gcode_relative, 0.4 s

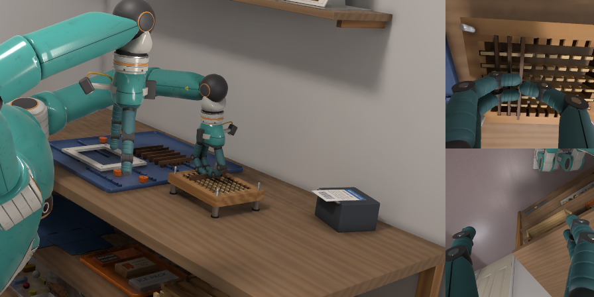R 292 -329 270, 0 0 -100, 0 100 0, 126, tips 0 -75 146, 12 74 147, -12 74 147. L 567 222 58, 6 3 -100, 45 -89 0, 0, tips 0 9 129, 12 -7 130, -12 -7 130. Base. Camera 177 -1576 637, 22 94 -26, 97 -20 11

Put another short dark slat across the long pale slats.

T2 G91 G1 X0.6 Y-0.6 Z-6.0 A-1.5 B3.1 C0.0 S0.0
